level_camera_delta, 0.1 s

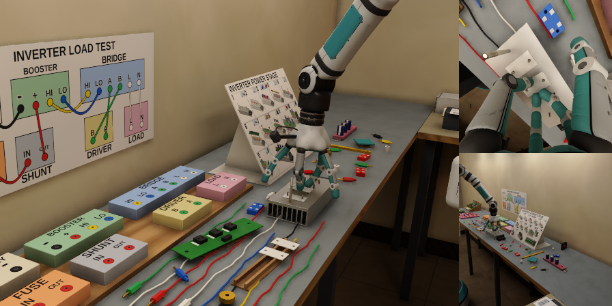R 203 454 1214, -5 100 -8, 46 10 88, 17, tips 0 -19 147, 90 -29 145, 8 13 145, -7 13 146, -90 -29 145. Base. Camera 523, 1 30 95, 100 -5 0

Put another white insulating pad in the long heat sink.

R500505500500500500485t500510496i501500499m498495497r502495498l500500500 B500500500
